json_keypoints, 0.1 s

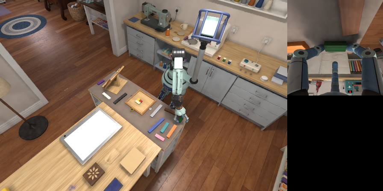R 373 372 887, 2 42 -91, -85 48 21, 62, tips 0 -39 147, 35 21 147, -33 19 147. Base. Camera 1129 563 2126, -47 -40 -79, -65 76 0
{"arm": {"points": [371.0, 321.8, 995.4, 408.2, 352.5, 878.1, 338.5, 392.0, 895.0], "thumb": [0.0, -38.6, 146.9], "index": [34.6, 20.5, 147.2], "middle": [-32.9, 18.8, 146.7]}, "base": [0.0, 0.0, 0.000]}

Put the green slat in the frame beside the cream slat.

{"arm": {"points": [371.0, 321.8, 995.5, 401.1, 356.6, 880.0, 345.7, 388.0, 893.4], "thumb": [0.0, -36.3, 146.7], "index": [30.2, 17.0, 145.6], "middle": [-29.2, 16.9, 145.7]}, "base": [-0.1, 0.1, 0.000]}
